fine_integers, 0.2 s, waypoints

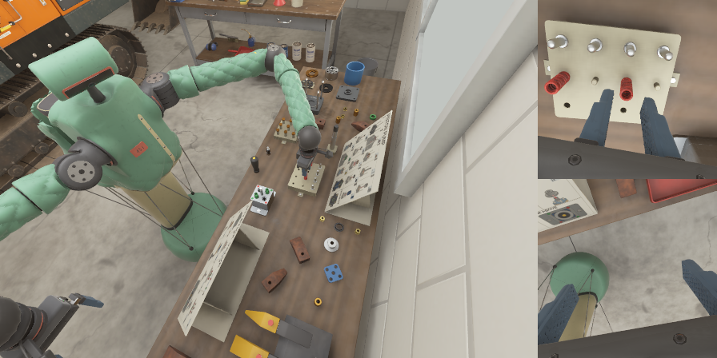R 507 -580 359, 0 0 -100, 0 -100 0, 110. L 789 224 101, 0 0 -100, -7 -100 0, 30. Base. Camera 968 -386 984, -30 48 -83, 90 42 -8
50684,-57990,35893,-31382,11,50,11000,78915,22427,10146,31349,-1122,0,2978,0,0,0

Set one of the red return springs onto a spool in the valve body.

50691,-57968,35855,-31395,7,30,11000,78915,22427,8146,31352,-1102,18,2978,12,3,-3
